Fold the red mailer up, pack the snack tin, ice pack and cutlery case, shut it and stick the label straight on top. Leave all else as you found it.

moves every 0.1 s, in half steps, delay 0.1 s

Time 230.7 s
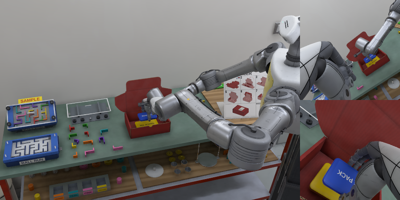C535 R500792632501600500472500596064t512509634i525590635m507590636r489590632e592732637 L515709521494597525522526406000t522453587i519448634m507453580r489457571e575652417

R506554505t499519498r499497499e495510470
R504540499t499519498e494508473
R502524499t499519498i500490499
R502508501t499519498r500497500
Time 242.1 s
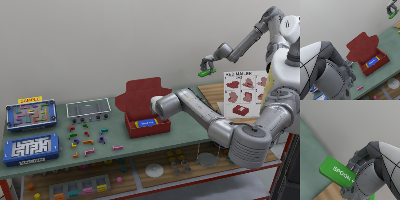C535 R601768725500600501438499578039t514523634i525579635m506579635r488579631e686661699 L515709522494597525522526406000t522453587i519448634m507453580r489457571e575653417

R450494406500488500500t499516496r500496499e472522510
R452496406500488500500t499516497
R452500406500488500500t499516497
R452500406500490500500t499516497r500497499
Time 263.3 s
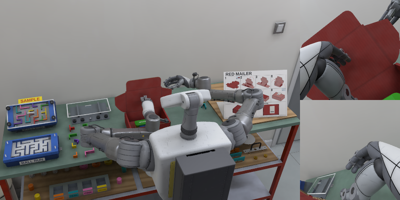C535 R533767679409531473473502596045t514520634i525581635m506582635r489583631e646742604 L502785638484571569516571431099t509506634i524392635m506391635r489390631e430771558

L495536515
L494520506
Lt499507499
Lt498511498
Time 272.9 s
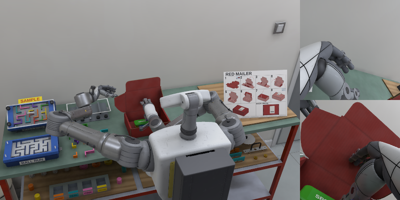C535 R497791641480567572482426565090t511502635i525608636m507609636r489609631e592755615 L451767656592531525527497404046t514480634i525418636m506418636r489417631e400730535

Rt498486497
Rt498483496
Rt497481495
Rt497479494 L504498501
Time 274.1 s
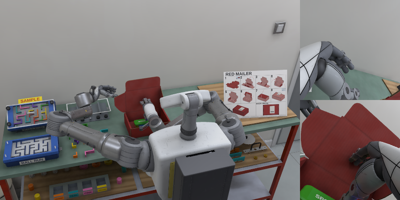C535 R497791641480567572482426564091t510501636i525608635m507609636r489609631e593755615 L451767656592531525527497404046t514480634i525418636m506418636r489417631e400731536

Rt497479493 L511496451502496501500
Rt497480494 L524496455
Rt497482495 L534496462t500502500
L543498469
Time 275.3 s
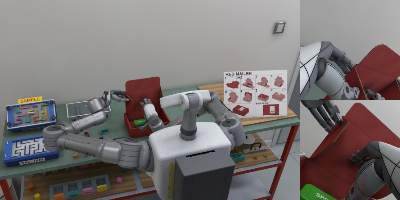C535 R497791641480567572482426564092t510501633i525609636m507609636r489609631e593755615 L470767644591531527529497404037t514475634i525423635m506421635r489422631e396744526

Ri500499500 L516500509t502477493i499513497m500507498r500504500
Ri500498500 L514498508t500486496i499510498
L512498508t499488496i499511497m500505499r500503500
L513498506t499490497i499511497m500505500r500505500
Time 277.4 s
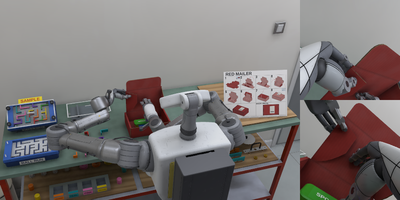C535 R497791641481567572482426564091t511501633i525608635m507609636r489609631e593755615 L474767648591531527529497404001t518456632i525440634m506439633r489438631e399746530

L506508535473504492500t496479491
L503512545465504491500t496479491
R506508500t499493499i500499500m500499500r500499500 L497514545466502494500t495479491i498512495r500503499
R514482475495496503500t500501501i500495500m500496500r500495500 L498514529478500497500t495479491
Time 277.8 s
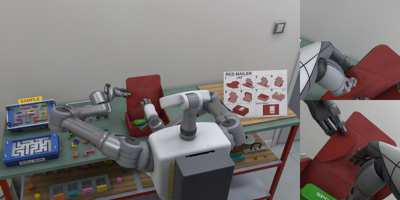C535 R497791641481567572481426564092t510500633i525608635m507609636r489609631e593755615 L473768655594528519526477406001t518456632i525440634m506439633r489438631e403727540

R523448446490492505500t501506501i500492500m500492500r500492500e525480506 L502516509t495479491
R519414449483488507500t502512501i500490500m500490500r500490500e541456510 L504516495t494480491
R511402470476482510500t502511501i500490500m500489500r500489500e551436511 Lt494480491
R504404493471478512500t502510500i500489500m500489500r500489500e560430508 Lt494480491m500507497
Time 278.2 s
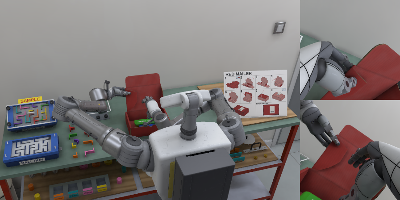C535 R500779632473573563479432570075t512507634i525598635m507599636r489600631e598750616 L473768657594528517525472407001t518456632i525440634m506439633r489439631e408717546

R500410506469478512500t501509500i500489500m500489500r500489500e564436503 Lt502477490i497513495m500505499r500504499
R496412513470478510500t500502500i500490500m500490500r500494500e557434498 Lt502477490
R493412517470478510500t500505500i500496500m500498500r500495500e554434495 Lt502477490m500505498e504508507
R483412528471476512500t500498500m500499500r500499500e545438491 Lt502477489
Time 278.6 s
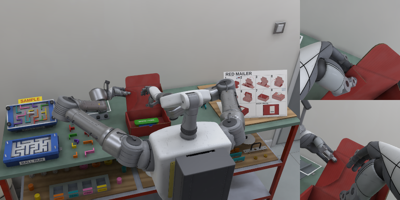C535 R498760633459582540471447580054t513515634i525585636m507586636r489588631e610735617 L473768658594529517526472408001t518456632i524439634m506439634r489439631e408717546

R474412544471478512500t500502500i500499500m500498500r500496500e531438493 Lt502477490
R465418560474480511500t500507499i500494499m500495499 Lt502478490
R456426570476482510500t500501500i500499500m500499500r500499500 Lt502478490
R453432580479484508500t500501500m500499500r500499500 Lt502478490i498514494
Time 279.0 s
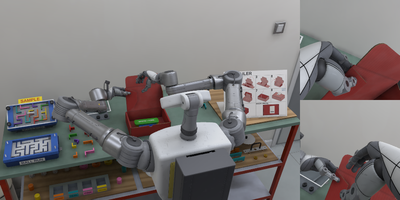C535 R491742642449585514461462584046t514520634i525582635m507583635r489584631e616721616 L473768657594529517526472408000t518456632i524439634m507439634r489439631e408717545

R450440583479486508500t500498500 Lt502478490
R447454584483488509500t500499500e439466502 Lt502478490
R444474590487490509500 Lt502478489
R443502593490494505500 Lt502478489
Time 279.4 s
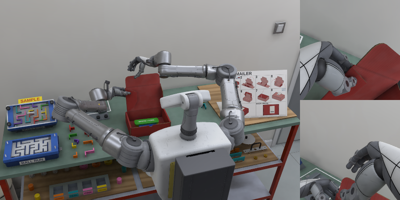C535 R478731659444582495453473584049t513518634i525584636m507583635r489584631e606712616 L473768657594529517526472408000t518456632i525439634m507439634r489439631e408717545

R446528588495496503500 Lt502478490
R462560562499498502500 Lt502478490
R479584533499502502500e461548505 Lt502478490
R494564513e484538504 Lt502478490
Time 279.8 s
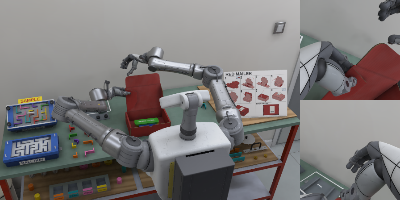C535 R468739674442581488450476583048t514520634i525584636m507583635r489584631e589714617 L473768658594529517526472408000t518456632i525439634m507439634r489439631e408717545

R501528502 Lt502477490r500504498
Rt499494501 Lt502477490
Rt499492501 Lt502477490
Rt498491500 L504514499t502477489
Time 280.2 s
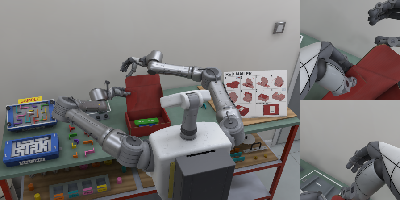C535 R467743675442581488451477584044t514523634i525584636m507583635r489584631e588717617 L473769657594529517526472408000t518456632i525439634m506439634r489439631e408717545

Rt498490500 Lt502477489
R507514492504504501500t498489500 Lt502477489
R522508477507510504500t498489500 Lt502477489
R529508465512514508500t498488500 Lt502477489
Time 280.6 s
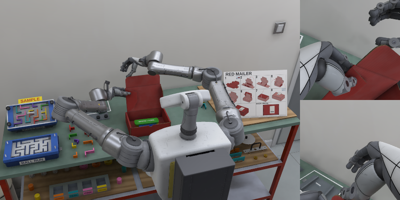C535 R468742674442581490452476584045t514523634i525584636m507583635r489584631e589717617 L473769657594529517525472408000t518456632i525439634m506439634r489439631e408717545

R530510457515514511500t498487500 Lt502477489
R523510453517512513500t498488500 Lt502477490
R519514451516512515500e534574500 L502514501498500501500t502477490
R518520453516512515500 Lt502476490
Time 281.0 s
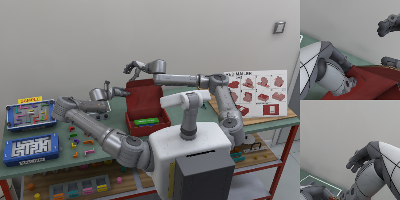C535 R473743665436576505464463586052t513515634i525584636m507583635r489584631e599727618 L473768657594529517525472407001t518457632i524440634m506439634r489439631e407717545

R518528455516512515500t499494500 Lt502476489
R516536461518514516500t499496500 Lt502476489
R514544467518514516500 Lt502476489
R509540478513512512500t499495500 Lt501488496i499506498m500502499r500502499
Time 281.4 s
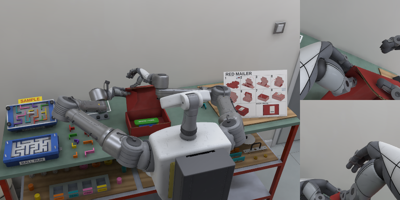C535 R476748657429567522477448583050t513517634i525584636m507583635r489584631e604745617 L473768657594529517525472407001t518457632i524440634m506439634r489439631e408717545

R503524489506506506500 Lt500501500i500501500m500501500r500501500
L504516499i500499500m500499500r500499500
L507512496498502501500
Rt499492500 L507504496499504502500
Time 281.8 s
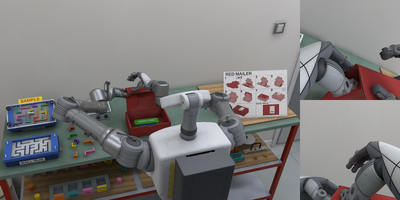C535 R477751656427563528482444581049t513518634i525584636m507583635r489584631e604755615 L473770657594529516525471408005t517460633i525440634m507439634r489439631e408718546

L506500493500504500500
L502502492t500502500i500496500m500496500r500496500
L498508491500502500500t498509501i500490501m500491501r500491500
L497512489t499506501i500494501m500495501r500493500
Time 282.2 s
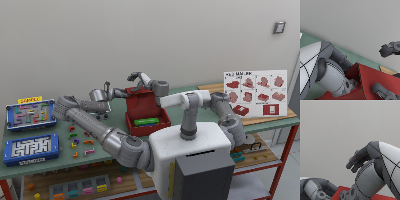C535 R477751655427563527482444581052t513516634i525584636m507583635r489584631e604755615 L474771656595529514523471407009t517461633i525437634m507436634r489436631e408716546

Rt499496501 L493512488t499509501i500494501m500494501r500493500
L491512489r500497500
Rt499497501 L490512491t499509500i500494500m500494500r500495500
L488514490t499505500i500497500m500498500r500499500
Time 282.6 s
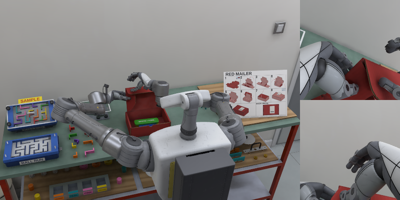C535 R477751655427563527482444581052t513516634i525584636m507583635r489584631e604755615 L472774654595529514523471407027t515472634i525429635m507429635r489428631e407718544

Rt500497500 L486514490t499507500i500495500m500495500r500496500
Rt500498500 L480514498t499505500i500493500m500493500r500494500
L472512510t499506500i500490500m500490500r500490500
L477518508500504506500t499507500i500489500m500489500r500489500
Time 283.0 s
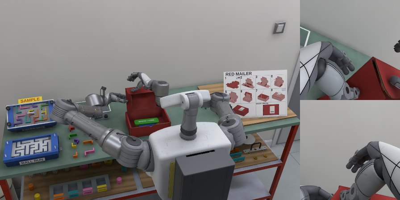C535 R477751655427563527482444581051t513516634i525584636m507583635r489584631e604755615 L467777653595529514523471407042t514479634i525422635m507422635r489422631e406719543

Rt500498500 L488530492498512514500t499509500i500489500m500489500r500489500
L504538474496520520500t498510500i500489500m500489500r500489500
Rt500498500 L525540459497526524500t498511500i500489500m500489500r500489500
L535540452496528526500t498511500i500489500m500489501r500489500
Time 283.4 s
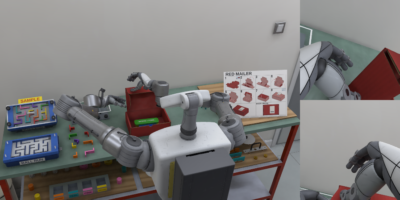C535 R477751655427563527482444581050t513517634i525584636m507583635r489584631e604755615 L466785650592540503515471405066t512490634i525408635m507408635r489408631e409716547

Rt500498500 L538542449496528528500t498511500i500489500m500489501r500489500
L529534461497522522500t498511500i500490500m500489500r500489500
L512514481499512510500i500493500
L504502495r500496500
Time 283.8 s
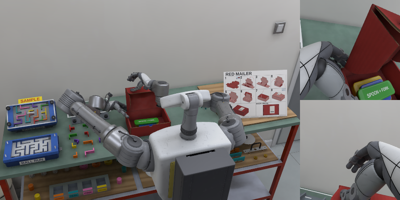C535 R477751655427563527482444581049t513518634i525584636m507583635r489584631e604755615 L472793640583554487504471404095t510504634i525393636m507394636r489393631e413711551

hold
hold
L510508495
L517520491
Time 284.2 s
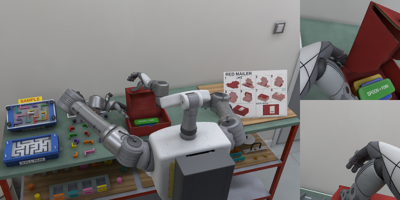C535 R477751655427563527482444581049t513518634i525584636m507583635r489584631e604755615 L472794640583555486503471404099t509506634i525391636m507391635r489391631e413711551

L512522493
L505520497
L502520499
L501522498
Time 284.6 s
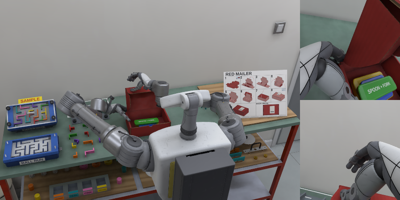C535 R477751655427563527482444581049t513518634i525584636m507583635r489584631e604755615 L474798639583554486503471404100t509507634i525391636m507391635r489391631e413715552

Lt500498500
hold
L502518494t501496500
Lt501495501
